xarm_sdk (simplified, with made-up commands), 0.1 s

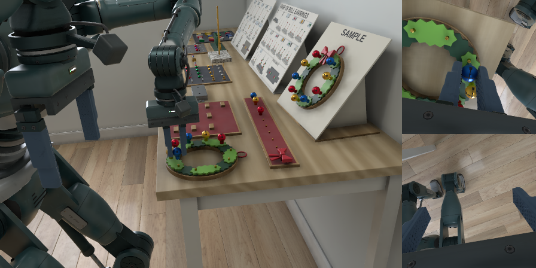R 281 -289 1044, 0 0 -100, 0 -100 0, 110. L 341 44 864, 0 0 -100, -97 -24 0, 20. Base. Camera 503 -670 1253, -13 89 -43, 99 11 -7
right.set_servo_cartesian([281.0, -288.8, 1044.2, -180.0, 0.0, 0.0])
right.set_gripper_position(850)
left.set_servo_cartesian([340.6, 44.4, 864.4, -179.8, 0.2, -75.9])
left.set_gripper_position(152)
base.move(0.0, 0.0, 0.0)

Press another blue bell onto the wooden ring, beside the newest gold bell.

right.set_servo_cartesian([280.8, -288.6, 1044.1, -180.0, 0.0, 0.0])
left.set_servo_cartesian([340.6, 44.4, 860.8, -179.8, 0.2, -75.6])
left.set_gripper_position(83)
base.move(-0.2, 0.0, 0.0)
